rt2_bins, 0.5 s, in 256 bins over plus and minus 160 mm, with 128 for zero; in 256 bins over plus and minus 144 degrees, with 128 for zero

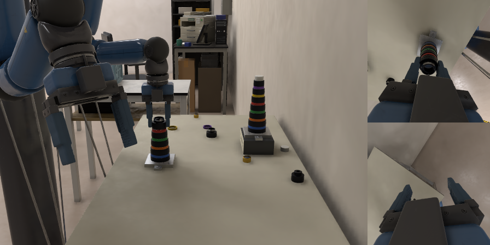R 395 -399 277, 37 -21 -91, -50 -87 0, 94. L 254 170 133, 0 0 -100, -94 -34 0, 44. Base. Camera 689 -862 480, -31 90 -30, 95 32 -1

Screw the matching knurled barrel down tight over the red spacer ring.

0 128 128 128 128 128 128 0 128 128 128 128 128 75 163 128 128 128
